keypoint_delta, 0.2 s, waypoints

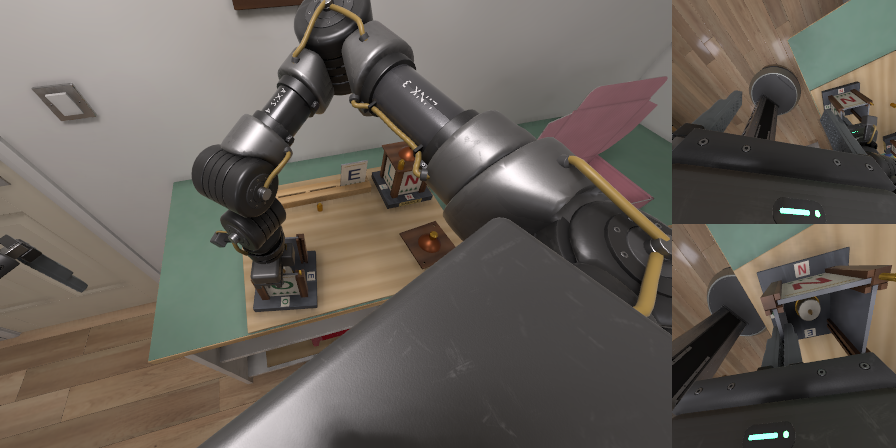R -124 530 249, 0 100 0, -7 0 100, 4. L -340 297 80, 0 100 -1, 45 0 89, 110. Base. Head -36 53. Camera 659, 0 80 60, 100 0 0

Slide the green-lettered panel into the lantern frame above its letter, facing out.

R499501500501500505501500496 L500500500 B500500500
